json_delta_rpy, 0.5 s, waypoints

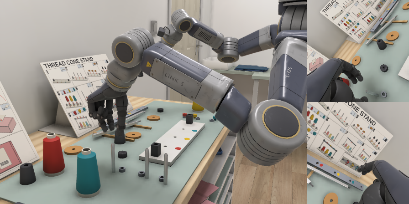R 593 -73 189, 0 0 -100, 99 -12 0, 96, tips 15 -12 123, 23 106 124, 6 106 125, -10 40 66, -21 39 60. L 492 383 127, 0 0 -100, -90 43 0, 35, tips 15 -20 124, 24 -68 126, 6 -72 125, -10 -40 66, -21 -39 60. Base. Camera 117 961 372, 40 -88 -25, -91 -42 0

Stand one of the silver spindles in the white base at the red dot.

{"right": {"position": {"x": -0.2, "y": -0.3, "z": 0.1}, "thumb": {"thumb_x": -0.1, "thumb_y": 0.3, "thumb_z": 0.1}, "index": {"index_x": -0.2, "index_y": 0.1, "index_z": 0.0}, "middle": {"middle_x": -0.2, "middle_y": 0.0, "middle_z": 0.0}, "ring": {"ring_x": 0.0, "ring_y": 0.2, "ring_z": 0.3}, "little": {"little_x": 0.2, "little_y": 0.4, "little_z": 0.9}}, "left": {"position": {"x": 1.1, "y": 1.0, "z": -11.0}, "rotation": {"roll": 0.1, "pitch": -0.3, "yaw": -0.8}, "grip": 0.18, "thumb": {"thumb_x": 0.0, "thumb_y": -12.5, "thumb_z": -1.9}, "index": {"index_x": -1.0, "index_y": 6.6, "index_z": -1.0}, "middle": {"middle_x": 0.0, "middle_y": 10.3, "middle_z": -1.0}, "ring": {"ring_x": 0.0, "ring_y": 0.0, "ring_z": -1.0}, "little": {"little_x": 0.0, "little_y": 0.0, "little_z": -1.0}}}
